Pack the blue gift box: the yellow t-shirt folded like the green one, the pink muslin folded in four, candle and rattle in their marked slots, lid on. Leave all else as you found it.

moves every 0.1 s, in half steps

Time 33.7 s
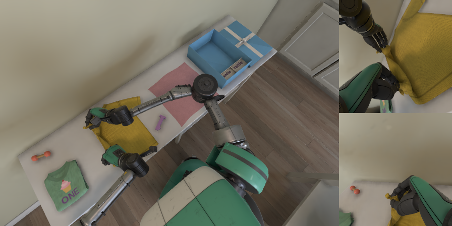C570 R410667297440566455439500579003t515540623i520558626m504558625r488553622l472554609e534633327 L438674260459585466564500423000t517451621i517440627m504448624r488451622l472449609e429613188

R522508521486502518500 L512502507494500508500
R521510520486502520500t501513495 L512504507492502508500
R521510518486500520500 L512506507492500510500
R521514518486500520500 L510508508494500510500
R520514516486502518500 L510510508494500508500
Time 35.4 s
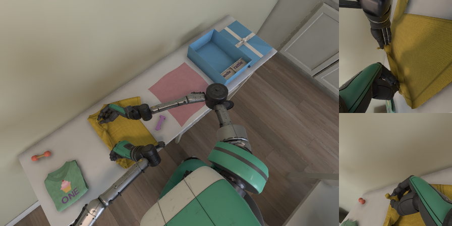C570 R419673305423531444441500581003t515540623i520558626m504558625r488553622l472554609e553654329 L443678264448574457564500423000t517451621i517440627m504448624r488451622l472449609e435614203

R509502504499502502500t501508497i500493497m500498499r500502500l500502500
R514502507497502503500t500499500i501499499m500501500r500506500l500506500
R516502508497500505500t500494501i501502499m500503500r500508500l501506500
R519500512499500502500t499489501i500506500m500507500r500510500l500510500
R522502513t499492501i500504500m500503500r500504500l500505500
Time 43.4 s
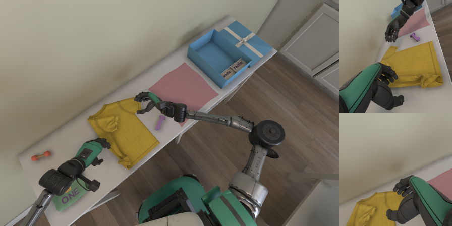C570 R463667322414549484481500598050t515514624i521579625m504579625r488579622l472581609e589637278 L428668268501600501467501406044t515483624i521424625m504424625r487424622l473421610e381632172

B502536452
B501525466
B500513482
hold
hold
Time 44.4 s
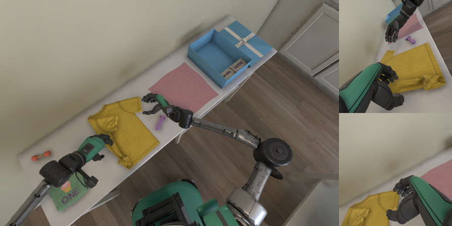C570 R470668322413549493492500600050t515514624i521579625m504579625r488579622l472581609e590637265 L430668271501600501457501410044t515483624i521424625m504424625r487424622l473421610e372632181

Li500501500
L503500495500494500500
L506502492501488498500t500499500m500501500r500501500l500501500
L511504487501480496500
L515506484501474496500t500498500i500501500m500502500
L514506482499472496500t501495500i500502500r500501500l500501500
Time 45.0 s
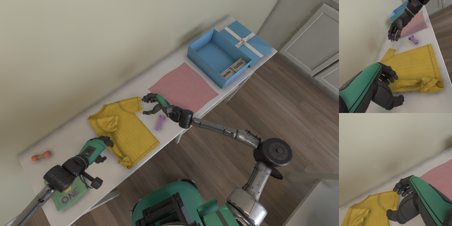C570 R470668322413549493492500600050t515514624i521579625m504579625r488579622l472581609e590637265 L432669269503600501469502405042t515482624i521425625m504425625r487424622l473422610e372632179

L514506482501472496500t500498500r500502500
L514506482501472496500t500496499m500501500l500502500
L516506482501472498500t499500500i500501500m500501500
L517506484499472496500t500496500i500501500l500502500
L517506484499472496500t500501500i500501500m500501500r500501500
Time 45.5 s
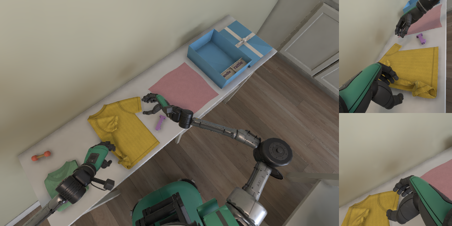C570 R470668322413549493492500600050t515514624i521579625m504579625r488579622l472581609e590637265 L435670265505600503493503400036t515478624i521427625m504427625r487426622l473424609e372632179

L514506482499472496500t501497500i500501500m500501500l500501500
L514506482501472496500t500501500i500502500m500502500r500502500l500502500e502494508
L514506482501472496500t500497500i500501500m500501500e505492513
L516506482501472496500t500501500i500501500m500502500r500502500
L516506482499472496500t500497500m500501500l500501500
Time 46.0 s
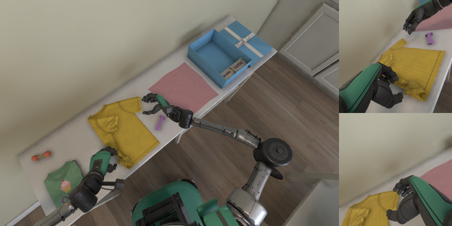C570 R470668322413549493492500600050t515514624i521579625m504579625r488579622l472581609e590637265 L439672261508600505518504402032t515476624i521429625m504429625r487429622l473426609e372631181

L515510484499474496500t500501500i500501500
L512524491500484498500
L507538496
L504538499
L502526500
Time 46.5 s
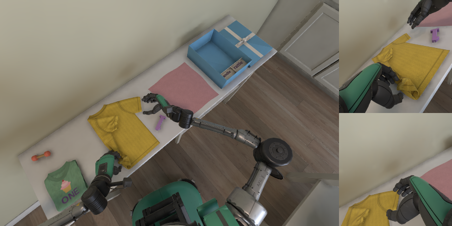C570 R470668322413549493492500600050t515514624i521579625m504579625r488579622l472581609e590637265 L442679259509599506530503405032t515477624i521430625m504429625r487429622l473427609e373634185

L502514500
hold
hold
hold
L498498499i500499500r500503500l500504500
Lt500495499i500501500m500501500r500505500l500505500
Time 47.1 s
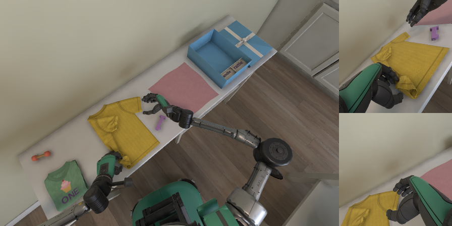C570 R470668322413549493492500600050t515514624i521579625m504579625r488579622l472581609e590637265 L442680259509599506530503405032t515477624i521429625m504429625r487431622l473429610e373634185

Lt500498500m500502500r500502500l500501500
Lt500496500i500504500m500505500r500502500l500502500
L500500502i500504500
Lt500501500i500501500m501500500r500502500
Lt500497500i500501500m500501500r500504500l500504500
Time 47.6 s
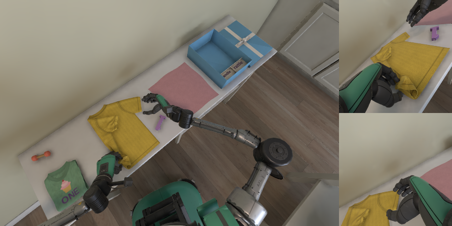C570 R470668322413549493492500600050t515514624i521579625m504579625r488579622l472581609e590637265 L442680259509599506530503405025t515473624i521433625m504433625r487434622l473432610e373634185

L500500498502498500500t500499500i500501500r501500500l500500499
Lt500498500i500501500m500501500r500503500l500503500
Lt500494499i500504500m500502500r500503500l500503500
Lt500499500i500499500m500501500r500501500l500501500
Lt500496499i500502499m500502499r500502500l500502500
Lt500502501i500499500m500499500r500499500l500499500
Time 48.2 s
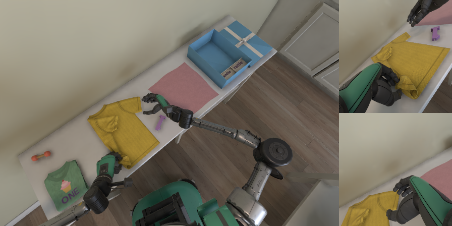C570 R470668322413549493492500600050t515514624i521579625m504579625r488579622l472581609e590637265 L441681259509599507531504405017t515468623i521435625m504436625r488438622l473436609e373635185

L502500500t500498500i500502500m500501500r500503500l500503500
Lt500494499i500504500m500502500r500502500
Lt501490497i500506499m500503499
L500498500i500505499m500503499r500502500l500502500
Lt500495498i500504499r500502500
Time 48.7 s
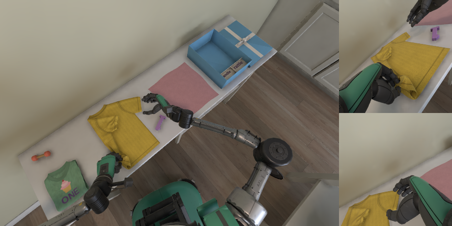C570 R470668322413549493492500600050t515514624i521579625m504579625r488579622l472581609e590637265 L442680259509599507531504405005t516460621i521441624m504439624r488441622l473439609e373635185

Lm500502500
L500500502l500501500
Lt500499500r500501500
Lm500501500l500501500
L502500500t500499500
Lt500498500i500502500r500501500l500501500
Lm500501500
L500500500r500501500l500501500
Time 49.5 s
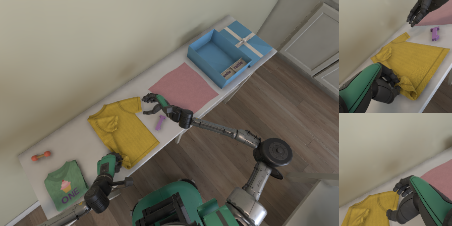C570 R470668322413549493492500600050t515514624i521579625m504579625r488579622l472581609e590637265 L442681259509599507531504405001t516458622i521443624m504442624r488444622l473442609e373635185

Lt500498500m500501500r500501500l500501500
Li499503499m500501500r500501500l500501500
L502500500t500497499m500501500r500501500l500501500
Lm500502500r500501500l500501500
Lr500501500l500501500
L500500500
Li500504499r500501500l500501500
Lt501497499
L500498500499502502500
